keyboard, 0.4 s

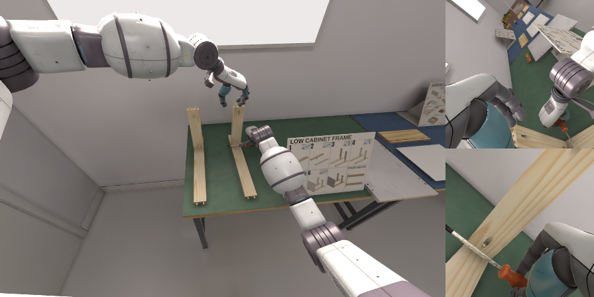R 172 669 693, 14 97 22, -13 -20 97, 6, tips 21 40 152, 23 78 154, 9 56 79. L 42 361 632, -5 96 29, -97 3 -25, 47, tips 21 -24 153, 34 -92 154, 9 -92 154. Base. Head 2 46. Camera 1538, 0 72 70, 100 0 0

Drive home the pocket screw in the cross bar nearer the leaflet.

R> r19 s2 x6 L> x1
